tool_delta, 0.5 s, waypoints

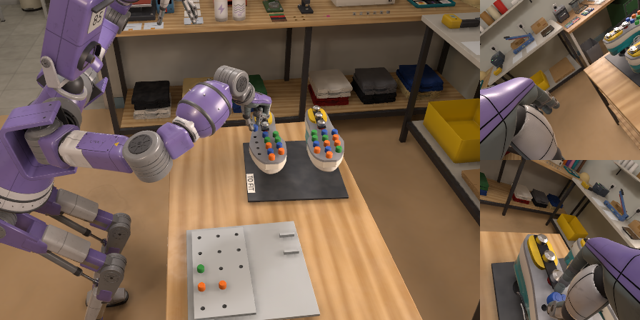R 35 724 1130, 3 100 3, 67 -4 74, 5, tips 15 32 124, 16 59 125, 7 45 63, -10 43 55. L -223 553 1521, 0 100 0, -100 0 -10, 96, tips 15 12 123, 21 -106 124, 4 -106 125, -13 -107 122. Base. Camera 911, -1 60 80, 100 1 0

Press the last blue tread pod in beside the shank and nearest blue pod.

R499498523500501500495t502513496i502488496r500500500 L501499500 B500500500
